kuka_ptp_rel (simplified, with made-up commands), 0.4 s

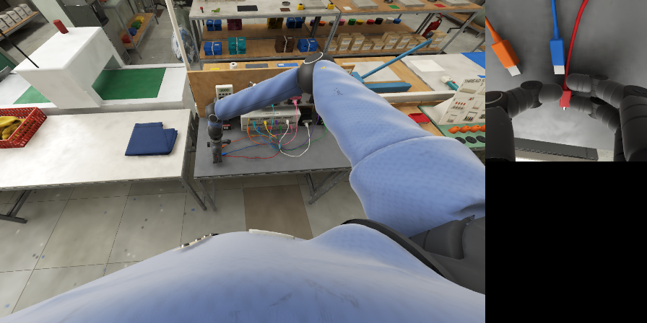R joints 81 8 -118 87 -54 -7 -19, 701 124 6, 1 12 -99, -99 -12 -3, 5, tips 0 -16 158, 15 9 159, -15 15 159. Torso joints 877. Base. Camera 127 -7 877, 52 -3 -85, -6 -100 0

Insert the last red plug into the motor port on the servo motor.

PTP_REL {A1 1.08, A2 1.61, A3 3.17, A4 2.32, A5 -3.24, A6 -1.26, A7 10.23}
GRIP(0.0)
